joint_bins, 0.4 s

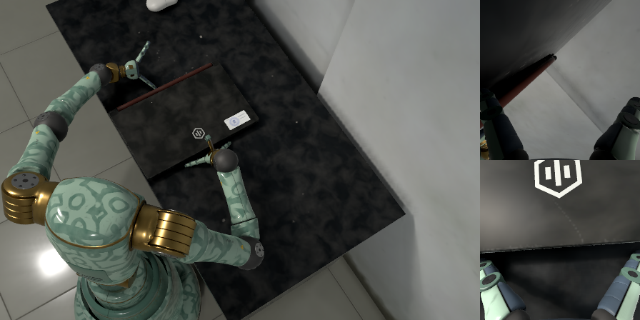R joints 14 43 -17 119 -128 71 -102, 393 -164 -8, 41 40 -82, 70 -71 1, 83, tips 0 -74 78, 0 73 79. L joints 66 20 -64 38 -24 42 -58, 612 56 54, 53 -84 -14, 65 30 69, 83, tips 0 73 79, 0 -72 81. Torso joints 270. Camera -215 -310 1382, 40 3 -91, 23 -97 7

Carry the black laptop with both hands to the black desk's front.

125 129 131 130 131 125 127 255 128 138 138 128 119 135 130 132 126 136 127 124 134 255 128 128 128 128 127 127 128
